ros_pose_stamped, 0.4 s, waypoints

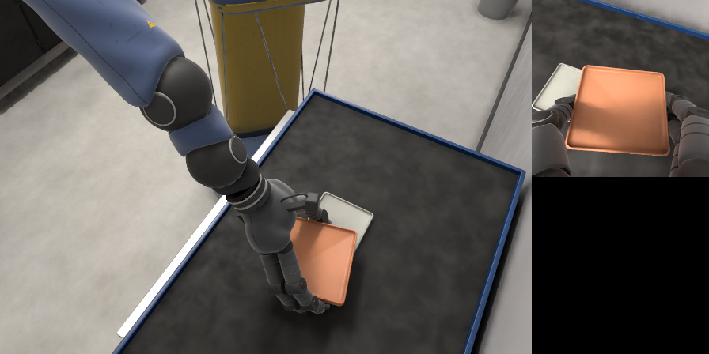R 896 -157 34, 29 48 -83, 88 -48 3, 126, tips 0 -75 178, 15 74 179, -15 73 179. Camera 1174 -307 697, -57 14 -81, 25 97 -1
pose: {position: {x: 0.8959, y: -0.1574, z: 0.0341}, orientation: {x: -0.821, y: -0.489, z: -0.259, w: 0.138}}
gripper: {position: 0.1260}
thumb: {thumb_x: 0.0000, thumb_y: -0.0750, thumb_z: 0.1776}
index: {index_x: 0.0152, index_y: 0.0742, index_z: 0.1786}
middle: {middle_x: -0.0152, middle_y: 0.0727, middle_z: 0.1787}

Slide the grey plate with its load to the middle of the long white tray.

pose: {position: {x: 0.8951, y: -0.1579, z: 0.0429}, orientation: {x: -0.821, y: -0.489, z: -0.259, w: 0.138}}
gripper: {position: 0.1114}
thumb: {thumb_x: 0.0000, thumb_y: -0.0441, thumb_z: 0.1784}
index: {index_x: 0.0152, index_y: 0.0498, index_z: 0.1801}
middle: {middle_x: -0.0152, middle_y: 0.0483, middle_z: 0.1798}
